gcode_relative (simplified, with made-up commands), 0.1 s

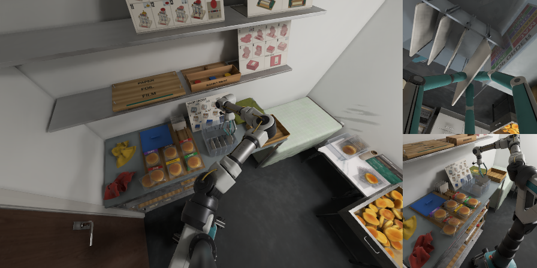R 14 -729 177, -26 28 -92, -78 -62 3, 13, tips 0 -13 199, 11 6 200, -11 6 199. Base. Head -68 56. Camera 3 -79 1097, 21 -51 -84, -93 -37 0

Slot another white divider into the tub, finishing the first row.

G91 G1 X0.0 Y0.0 Z0.0 A0.0 B0.0 C0.0 S12.9
